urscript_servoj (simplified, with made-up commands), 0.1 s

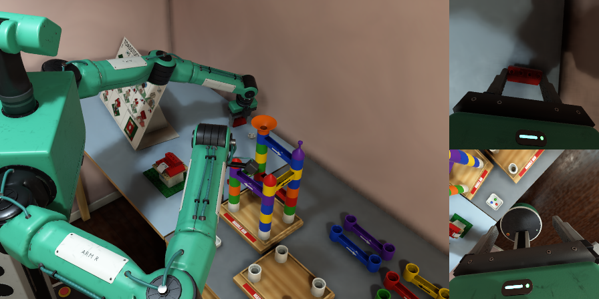R joints 96 39 -82 117 99 -98 79, 484 -129 368, 0 0 -100, 0 -100 0, 110. L joints 66 46 -90 35 80 -70 106, 645 668 17, -10 23 -97, 92 39 0, 63. Torso joints 667. Base. Camera 436 -921 1234, 7 75 -65, 100 -8 2
right: servoj([1.6765, 0.6802, -1.4363, 2.0448, 1.7356, -1.7115, 1.3827])
right: rq_move(0)
left: servoj([1.1524, 0.8092, -1.5766, 0.6121, 1.3910, -1.2194, 1.8572])
left: rq_move(109)
set_torso([0.667])
set_base([0.000, 0.000, 0.0000])

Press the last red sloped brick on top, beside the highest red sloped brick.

left: servoj([1.1523, 0.8089, -1.5759, 0.6108, 1.3918, -1.2201, 1.8560])
left: rq_move(136)
set_base([0.000, 0.000, 0.0001])
